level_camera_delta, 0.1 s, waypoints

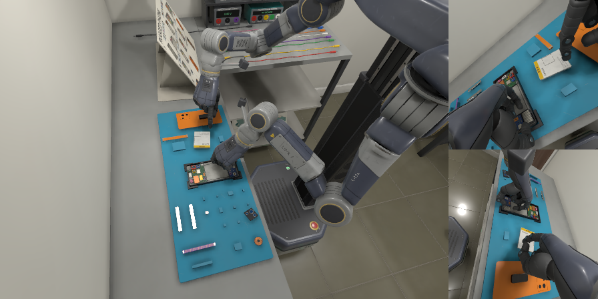R -11 643 620, 5 98 18, -26 19 -95, 0, tips 33 78 94, 29 110 121, 5 40 64, -10 37 59, -22 38 55. L 55 697 439, 19 98 7, 94 -20 27, 16, tips 17 -25 107, 17 -68 108, 6 -43 70, -10 -41 62, -22 -40 56. Base. Camera 1518, 4 82 57, 100 -5 0

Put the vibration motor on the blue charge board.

R501500500499500500500t500500500i499499501m500499500r500500500l500500501 L500495500499500500499t500499500i500501500m500500503r500501502l500500501 B500500500
